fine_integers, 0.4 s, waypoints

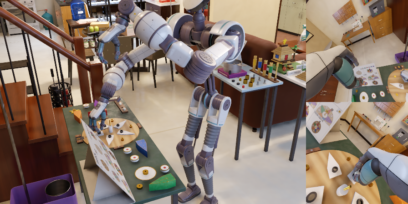R 671 -245 851, 0 2 -100, 100 8 0, 10, tips 21 43 153, 30 73 155, 5 74 155. L 693 6 1371, -1 0 -100, -100 0 1, 50, tips 22 -23 153, 30 -93 155, 6 -93 154. Camera 1436 1262 1819, -56 -70 -43, -77 64 -3
67077,-24547,85093,-21188,-23057,-206,1017,2096,4302,15321,3034,7321,15464,533,7397,15476,69324,641,137104,22171,-22170,-36,5009,2156,-2277,15305,2962,-9321,15472,606,-9330,15430

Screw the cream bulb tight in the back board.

67466,-24517,85071,-29027,-12086,-176,0,2254,5391,15021,2982,6669,15258,594,6978,15348,69361,639,137067,22173,-22171,-43,5068,2162,-2226,15364,2963,-9415,15475,605,-9321,15490
